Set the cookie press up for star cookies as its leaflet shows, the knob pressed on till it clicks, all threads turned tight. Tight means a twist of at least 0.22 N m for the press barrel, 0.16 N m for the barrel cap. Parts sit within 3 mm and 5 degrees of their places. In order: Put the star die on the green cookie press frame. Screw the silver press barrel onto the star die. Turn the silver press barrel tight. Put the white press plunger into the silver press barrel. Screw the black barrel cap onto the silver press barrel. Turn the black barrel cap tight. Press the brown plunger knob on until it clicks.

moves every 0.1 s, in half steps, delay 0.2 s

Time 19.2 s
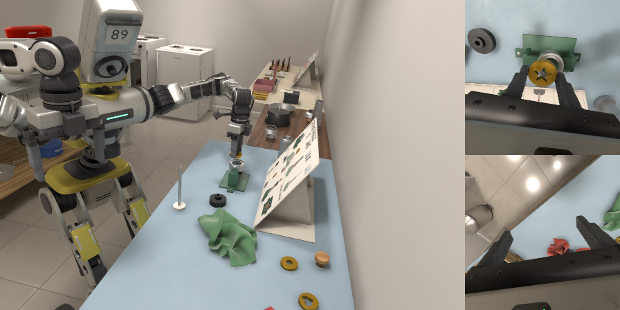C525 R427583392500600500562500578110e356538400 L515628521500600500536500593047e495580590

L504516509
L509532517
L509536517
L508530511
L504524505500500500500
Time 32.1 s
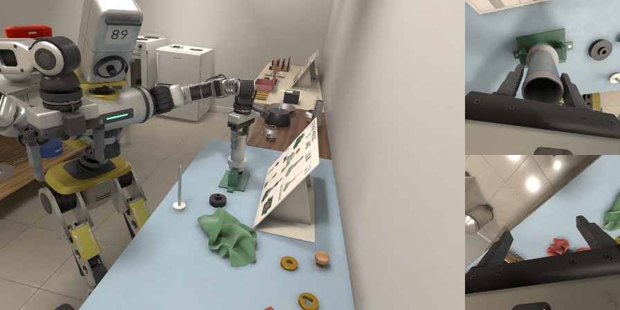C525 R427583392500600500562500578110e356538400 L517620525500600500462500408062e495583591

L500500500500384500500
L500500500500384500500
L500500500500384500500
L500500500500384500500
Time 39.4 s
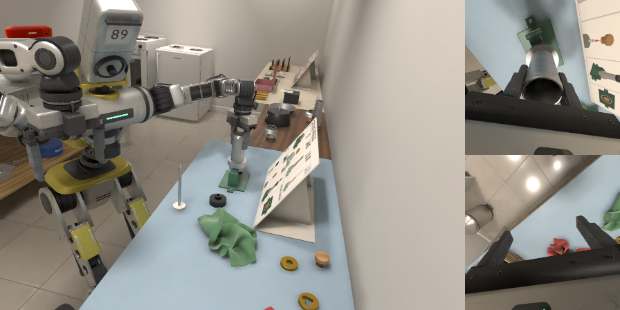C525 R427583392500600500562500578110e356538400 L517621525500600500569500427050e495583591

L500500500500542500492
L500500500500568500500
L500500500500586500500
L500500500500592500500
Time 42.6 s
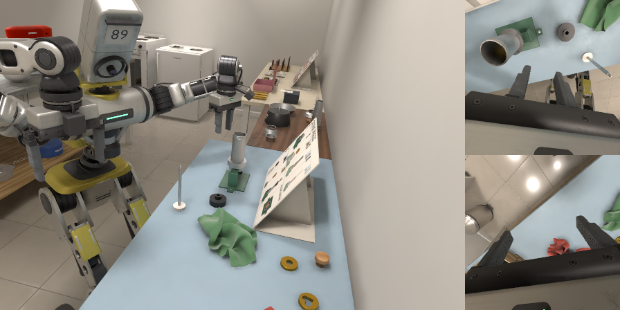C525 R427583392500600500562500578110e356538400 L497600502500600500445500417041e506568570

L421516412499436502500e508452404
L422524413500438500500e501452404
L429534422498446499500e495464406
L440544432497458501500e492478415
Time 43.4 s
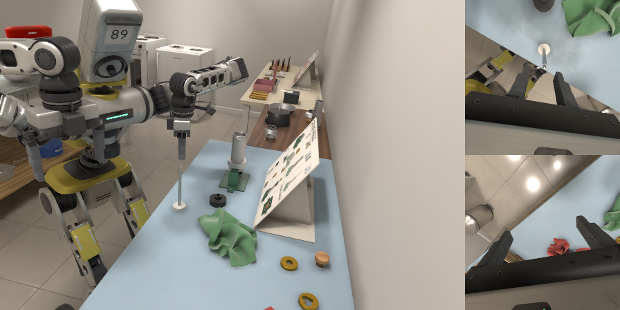C525 R427583392500600500562500578110e356538400 L470612473500600501514501401041e507555534

hold
L500500500
L500502500
L500522500
L501544498
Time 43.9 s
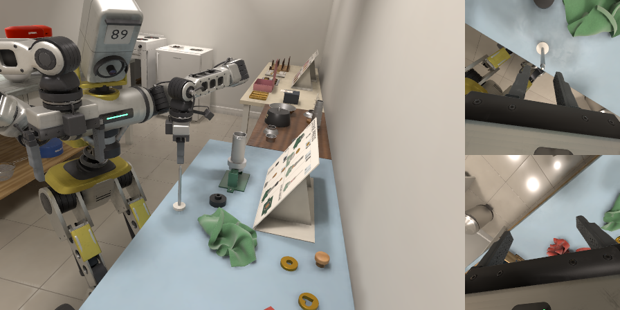C525 R427583392500600500562500578110e356538400 L470613473500600500515500401041e507555534

L501554498
L500554500
L500538500e505512496
L500522500e503504499
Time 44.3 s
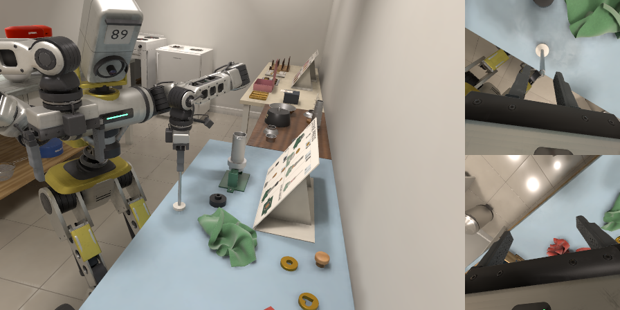C525 R427583392500600500562500578110e356538400 L470623472500600500515500401041e509560532

Le501502498
L500502500
L500500500
L500500500500500500460
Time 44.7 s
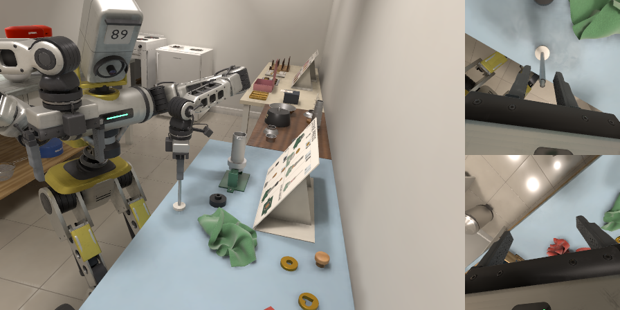C525 R427583392500600500562500578110e356538400 L470627472500600500515500401041e510561531

hold
hold
hold
hold
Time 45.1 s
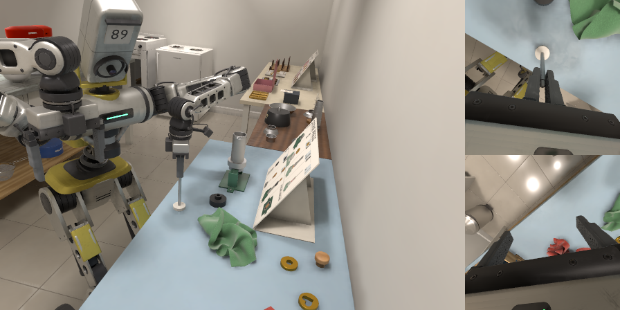C525 R427583392500600500562500578110e356538400 L470627472500600500515500401009e510561531

hold
L503478504500498500500
L509452509500494500500
L525432525500488500500
L538418542500480500500e491476573
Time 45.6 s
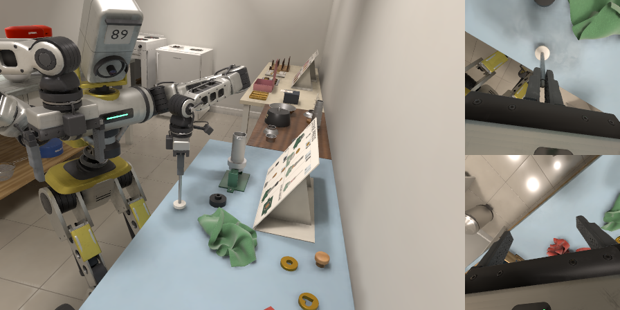C525 R427583392500600500562500578110e356538400 L471622473500600500517500401009e509559534

L548412554500472500500e487478584
L554410560502466501500e484486585
L557412562502460501500e483492580
L558414564500458500500e481496572
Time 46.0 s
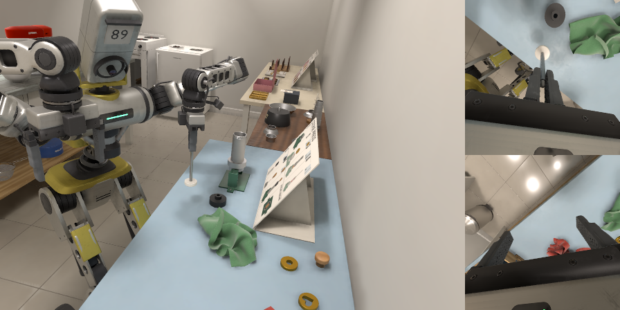C525 R427583392500600500562500578110e356538400 L481603484500600500537500407009e507555552

L560418568501456498500e480500564
L562420569503456499500e481500554
L564422570502456501500e478496547
L566428571501458498500e468484549
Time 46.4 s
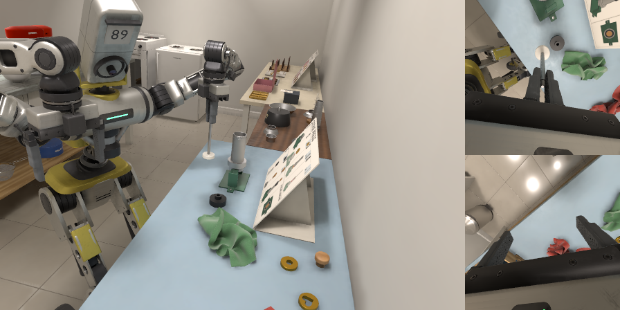C525 R427582392500600500562500578110e356538400 L494584499500600500565500424009e502555566

L567436572501462498500e452466549
L566444571503466499500e441452545
L560466568501472498500e447464537
L557490562501478498500e466488532
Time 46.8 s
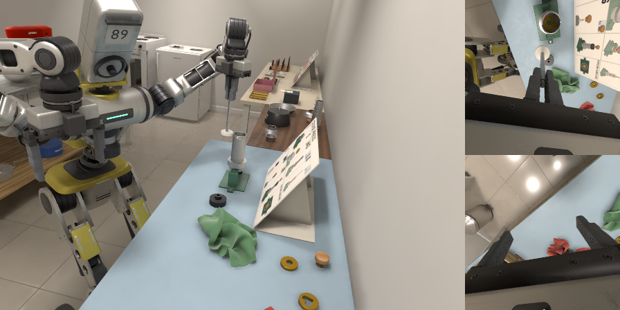C525 R427583392500600500562500578110e356538400 L508570515499600500584501445009e493549577

L543516542501484498500
L522534522501490498500
L508528507501494498500
L502510501
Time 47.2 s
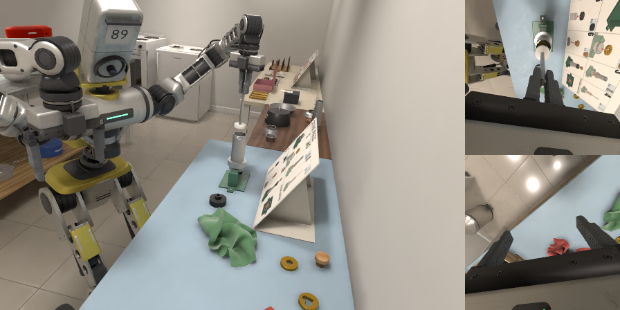C525 R427583392500600500562500578110e356538400 L517572524500600500590500456009e489550582

L500502500
hold
hold
L500506500e507510499
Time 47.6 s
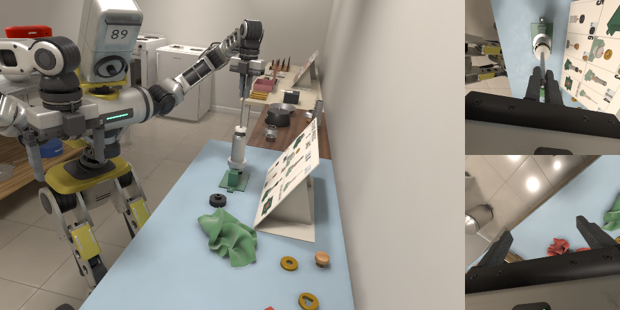C525 R427583392500600500562500578110e356538400 L517574524500600500590500457009e490551583

L500516500e511520504
L499522502e510522506
L500522500e509520505
L500528500e510526506
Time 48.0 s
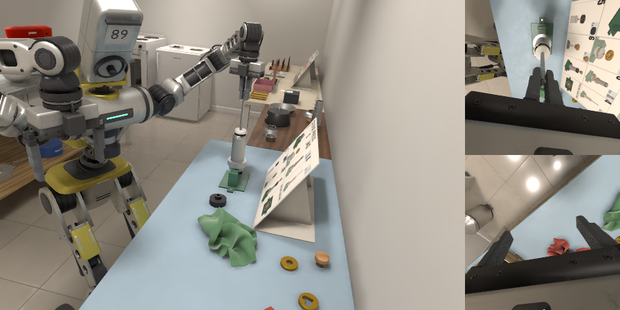C525 R427582392500600500562500578110e356538400 L517577525500600500590500457009e491554584

L500538500e512532507
L500550500e513542510
L500560500e512546511
L500564500499500502500
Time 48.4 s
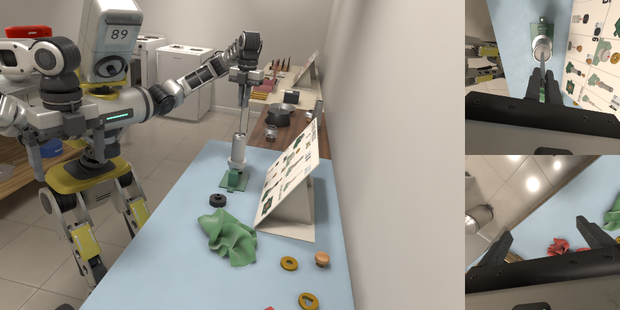C525 R427583392500600500562500578110e356538400 L517585525500600500590500457009e494562585

L500564500
L500556500
L500546500
L500534500
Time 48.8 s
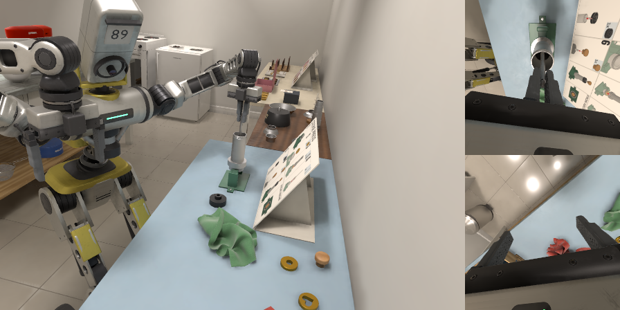C525 R427583392500600500562500578110e356538400 L517599525500600500590500457009e495570588

L500524500
L500512500
hold
hold
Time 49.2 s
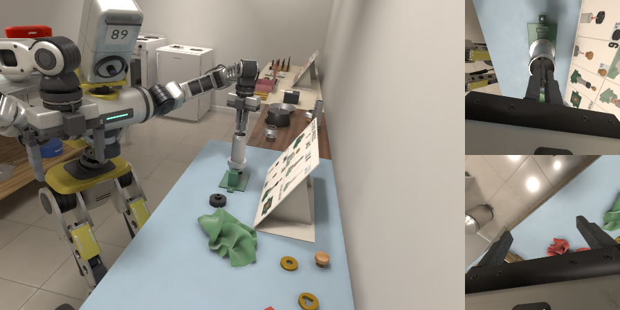C525 R427583392500600500562500578110e356538400 L517604525500600500590500457009e495573589

L500502500500500500513
hold
hold
hold
L500490500500500500540
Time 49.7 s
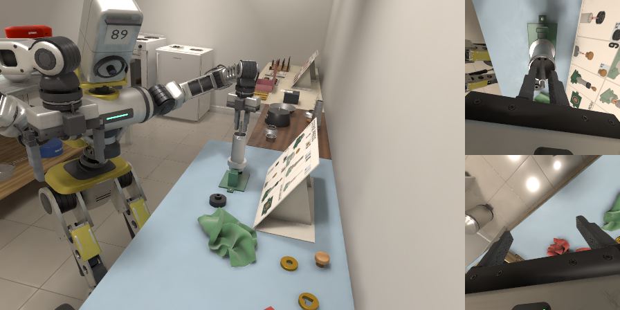C525 R427583392500600500562500578110e356538400 L517605525500600500590500457022e495573589

L500466500500500500540
L501448498500498500531
L500448496
L500474488500492500500
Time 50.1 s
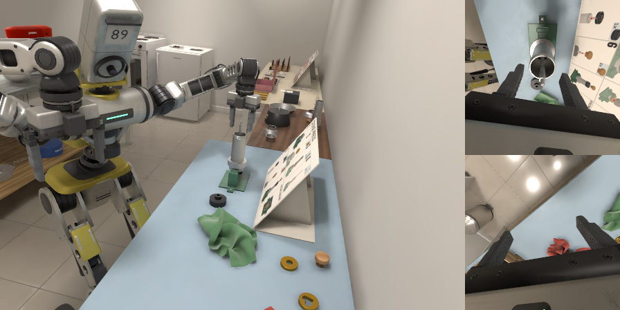C525 R427583392500600500562500578110e356538400 L517600525500600500590500457062e495570588

L496520475500482500500
L493564459500470500500
L487588442500456500500
L479594431500444500500
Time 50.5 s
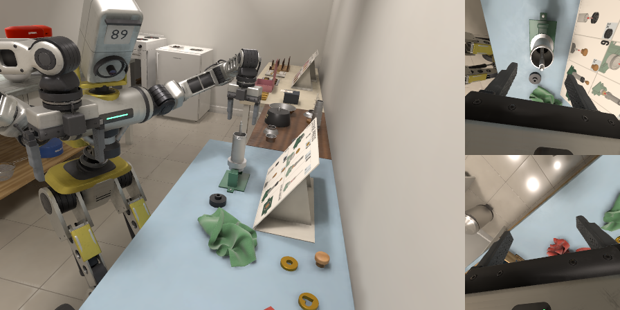C525 R427583392500600500562500578110e356538400 L516599520500600500594500467083e497568585

L471592424500434500500
L467590420500430500500
L463586415498430499500
L462584417498436499500
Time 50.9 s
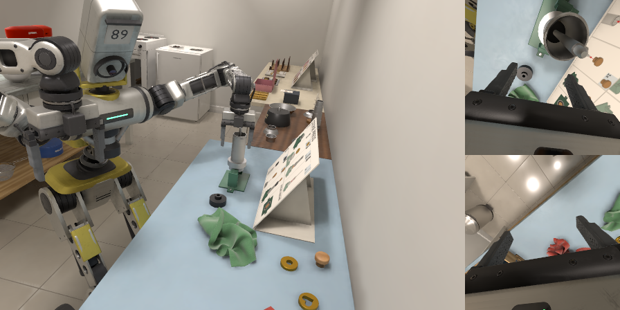C525 R427583392500600500562500578110e356538400 L511619505500600501599500511083e503564574

L462582424497444501500
L470578440497456501500
L482564462497472501500
L492544482497486501500e512524475
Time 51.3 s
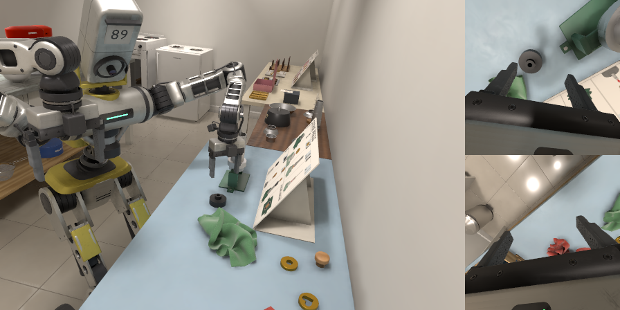C525 R427583392500600500562500578110e356538400 L503638488500600501584500554083e509563555

L497520494498494499500e507518492
hold
L500500500
hold
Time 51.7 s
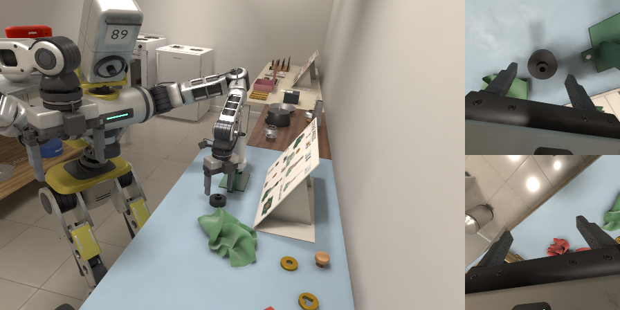C525 R427583392500600500562500578110e356538400 L501646484500600500578500563083e511566551

L502508501
L502524501
L501538498
L501544498e509530491
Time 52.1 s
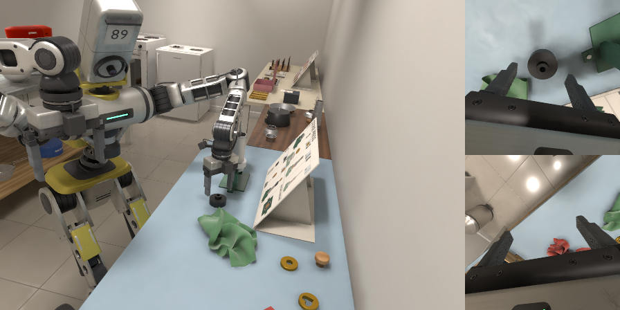C525 R427583392500600500562500578110e356538400 L502647484500600500578500562083e511567551

L500540500e508534493
L500528500e505522496
L500514500e502510501
L500506500
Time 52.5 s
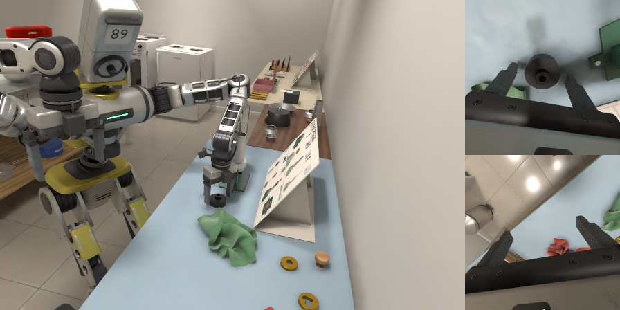C525 R427583392500600500562500578110e356538400 L502656484500600500578500562083e513573549

hold
hold
L500500500500500500460
L500500500500500500460
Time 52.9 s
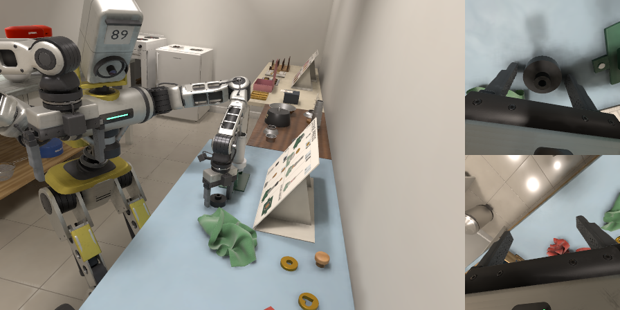C525 R427583392500600500562500578110e356538400 L502657484500600500578500562083e513574549

L500500500500500500460
L500500500500500500490
L500500500500500500490
L500500500500500500490
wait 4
L501476503500496500500
L502450508500486500500
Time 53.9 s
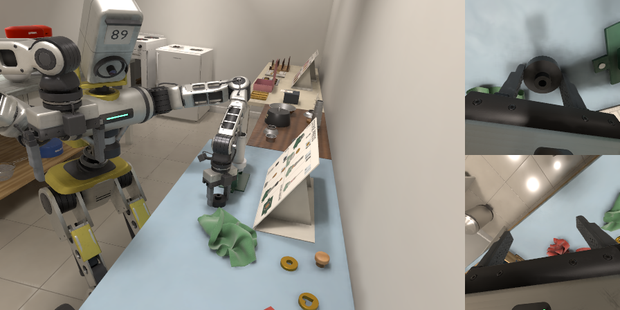C525 R427583392500600500562500578110e356538400 L502657484500600500578500562058e513574549

L506424517500466500500
L511406529502448501500
L514402536502436501500e478466552
L514406537500428500500e474466550
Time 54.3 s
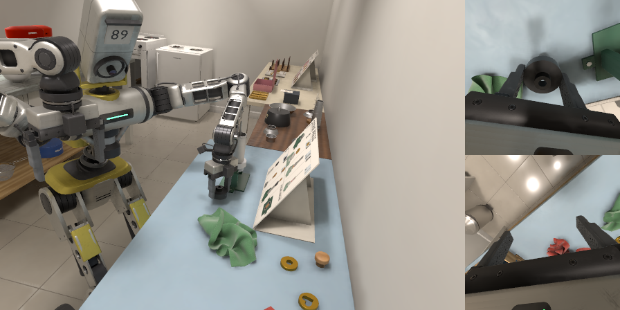C525 R427583392500600500562500578110e356538400 L503645487500600500565500576058e510569558

L514414537500424500500
L513420535502424501500
L514424533502426501500
L514428533500426500500
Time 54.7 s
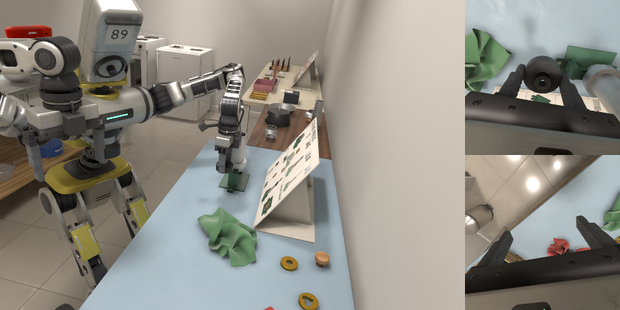C525 R427583392500600500562500578110e356538400 L506624495500600499515501599058e505563568

L513430535500424500500e479486529
L514428536502424501500e479482525
L516428537502424501500e481486522
L515430538500426500500e482488520
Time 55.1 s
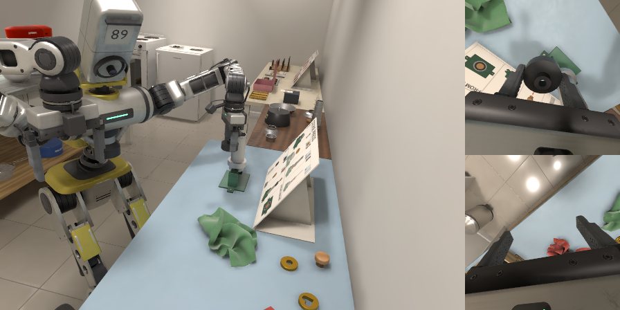C525 R427583392500600500562500578110e356538400 L509608503500600499458500591058e501560575

L515428543500426500500
L519426547500426500500
L521434553502432501500
L520450555502442501500
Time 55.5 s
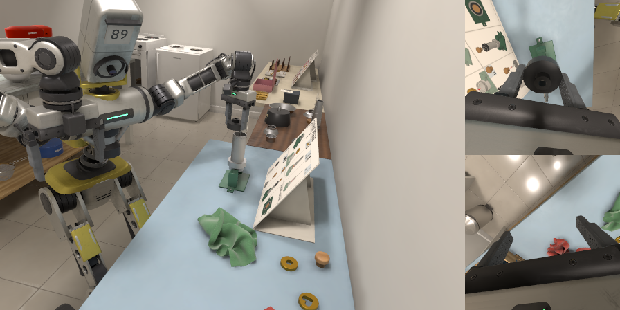C525 R427583392500600500562500578110e356538400 L512592512500600499415500553058e497559580

L518486546503454499500
L513524535503464499500
L507544520500474500500
L504544509500480500500
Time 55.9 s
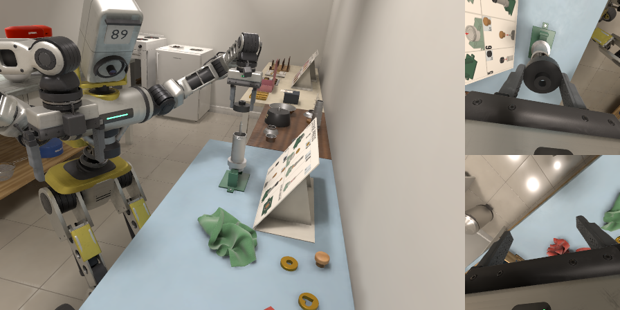C525 R427583392500600500562500578110e356538400 L516584523500600500401500515058e495562585

L502528501
hold
hold
hold
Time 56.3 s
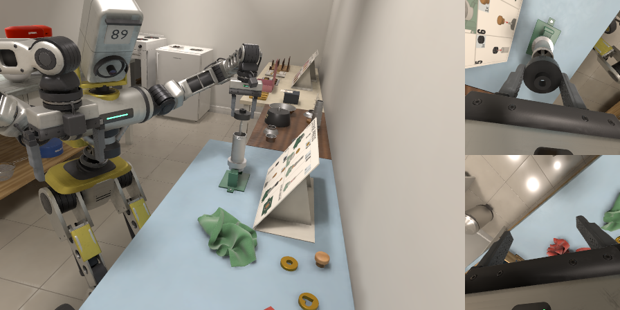C525 R427583392500600500562500578110e356538400 L517592525500600500400500502058e495566587

L500508500
L499516502501500498500
L499520502
L500520500
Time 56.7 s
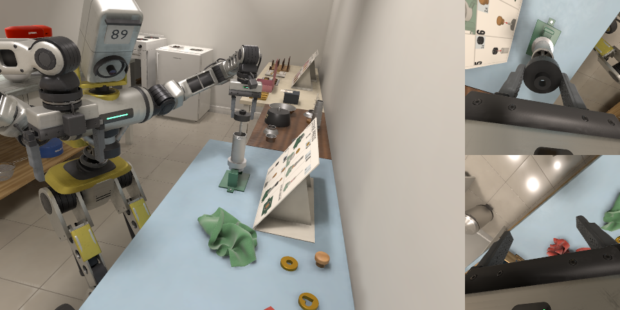C525 R427583392500600500562500578110e356538400 L517594525500600501400500503058e495567587

L500526500
L500534500
L500542500
L500544500
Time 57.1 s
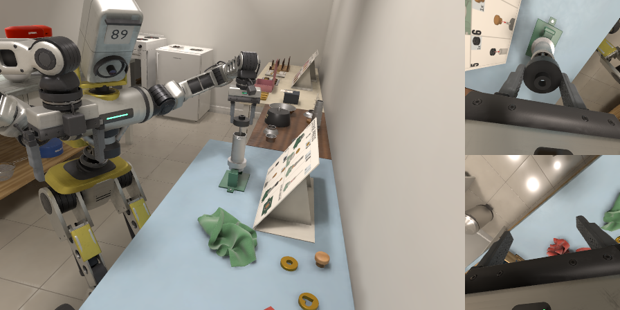C525 R427583392500600500562500578110e356538400 L517600525500600501400500503058e495570588

L500536500
L500526500
L500520500
L500516500500504500500
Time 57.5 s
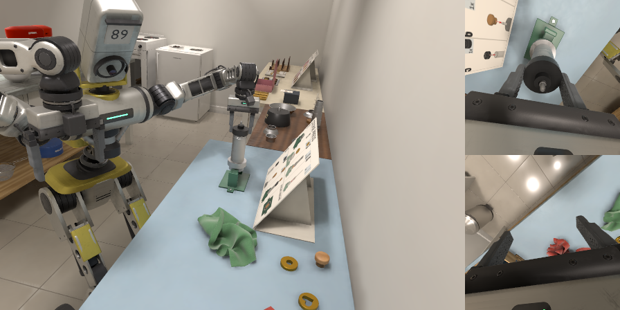C525 R427583392500600500562500578110e356538400 L517608525500600501400500503058e495574590

L500510500500532500500
L500506500500566500500
L500504500500590500500
L500504500500606500500
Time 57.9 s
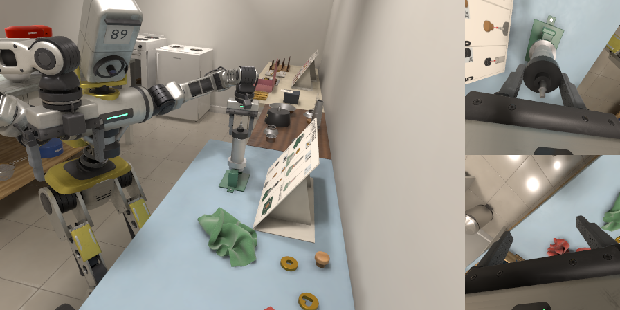C525 R427583392500600500562500578110e356538400 L517609525500600500404500527058e495575590

L500504500500612500500
L500504500500612500500
L500504500500614500500
L500504500500614500500e497496501
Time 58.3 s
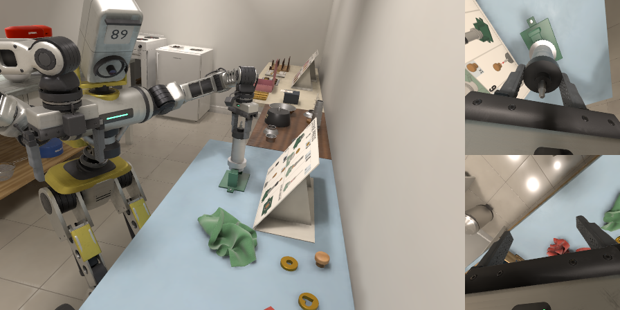C525 R427583392500600500562500578110e356538400 L517610525501600500454500589058e495577590

L500504500500612500500
L500504500500612500500
L500504500500614500500
L500504500500614500500
